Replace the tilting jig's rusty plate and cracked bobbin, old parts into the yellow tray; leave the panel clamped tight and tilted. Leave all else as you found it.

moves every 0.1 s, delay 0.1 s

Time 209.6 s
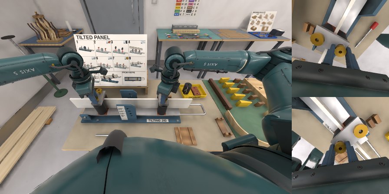C548 R523591330500600500563500578029e597536318 L438592330500600500514500401028e386528276 E485549

R500500500500559500500 L500500500500559500500
R500500500500560501500e500498500 L499500500500559500500e500498500
R500500500500559501500 L499500500500559501500
R500500500500559501500 L499500500500559501500
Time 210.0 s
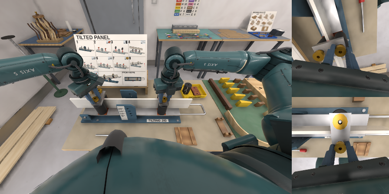C548 R523592330500600500600500500029e597536318 L438592330500600499432500426028e386528276 E485549

R500500500500560501500 L499500500500560501500
R500500500500559501500 L500500500500559501500
R500500500500559501500e503498499 L500500500500559501500
R500500500500560501500 L500500500500559501500
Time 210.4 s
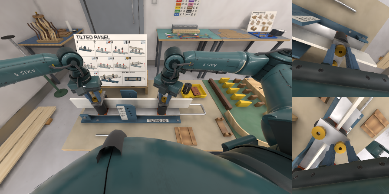C548 R523592330501600500562500422029e597537318 L438592330501600499400501507028e386529276 E485549

R500500500500560501500 L500500500500560501500
R501500500500560501500 L500500500501560501500
R501500500500559501500 L500500500501559501500e500499500
R501500500500560501500 L500500500501560501500
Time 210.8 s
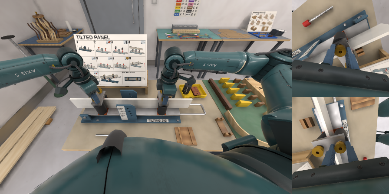C548 R523592330500600500477500403029e597537318 L438592330500600499443501582028e386530276 E485549

R501500500500559501500 L500500500501559501500
R501500500500559500500e501499500 L500500500501559501500
R501500500499559500500 L500500500501559501500
R501500499499560501500 L500500500501560501500e500499500
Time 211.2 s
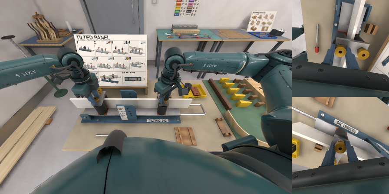C548 R523592330500600500410500457029e597537318 L438592330500600500529500596028e385531276 E485549

R501500499500560501500 L500500500500560501500
R500500499500560501500 L500500500500560501500
R500500499499559501500 L500500500500559501500
R500500499499559501500 L500500500500559501500
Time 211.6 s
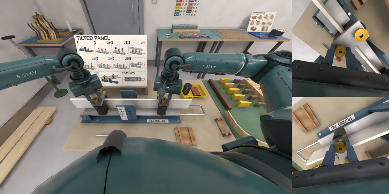C548 R523592330501600500410501544029e597539318 L438593330500600500593500537028e385532276 E485549

R500500499500559501500e500500500 L500500500500560501500e500497500
R500500499500555501510 L500500500500556501510
R500500499500535501508 L500500500500535501509
hold
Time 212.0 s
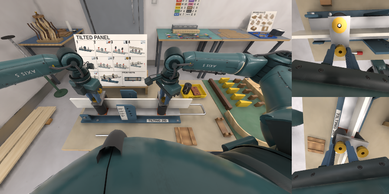C548 R523592329501600500463500593038e597539318 L438592330501600500593499465037e385531276 E485549

R500500501500502500500 L500500500501502500500
R500500501500496500500 L500500500501496500500
R500500500500475500500 L500500500500475500500
R500500500500453500500 L500500500500453500500
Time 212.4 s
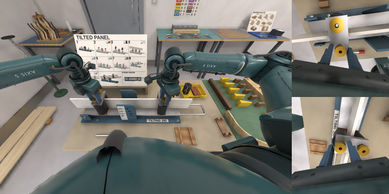C548 R523592330500600500451500587037e597539318 L438592330500600500597500478037e385531276 E485549

R500500500501442500500e499497500 L500500500500442500500
R500500500501441500500 L500500500500441499500
R500500500501440499500 L500500500500440499500
R500500500500441499500 L499500500500440499500e500498500
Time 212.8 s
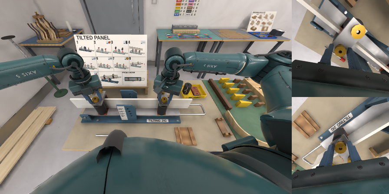C548 R523592330500600501401500517037e597538318 L438593330500600500579500561037e385531276 E485549

R500500500500441500500 L500500500500441500500
R500500500500441500500 L500500500500441500500
R500500500501441500500 L500500500500441500500
R499500500501440500500 L500500500501440499500e500496499
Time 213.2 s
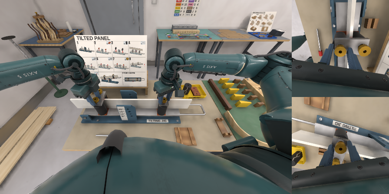C548 R523593330500600500425500434037e597539318 L438593330499600500501500600037e386532276 E485549

R500500500500441499500e499496501 L500500500501441499500
R500499500500441499500 L500499500500441499500
R500499500501441500500 L500499500500441500500
R500501500500441500500 L500502499500441500500
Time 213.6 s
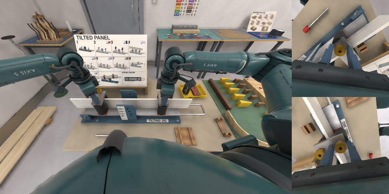C548 R523592330500600500505500400037e597537318 L438593330500600500423500564037e386529276 E485549

R500500501500440500500 L500500500500441500500
R500500500500440499500e499497501 L500500500500440499500
R500500500501440499500 L501500500500440499500
R500500500501441500500 L500500500500441500500
